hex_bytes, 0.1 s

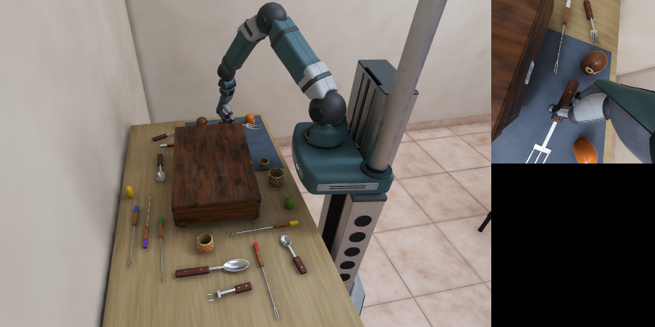R -54 778 1262, 55 81 -20, -76 59 28, 0, tips 53 36 121, 21 42 115, 5 40 64. Base. Camera 842, 0 63 78, 100 0 0

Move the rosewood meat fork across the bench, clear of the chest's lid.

7EA7F384D7E07ED7F6FFF800800800800800800800800800800800800
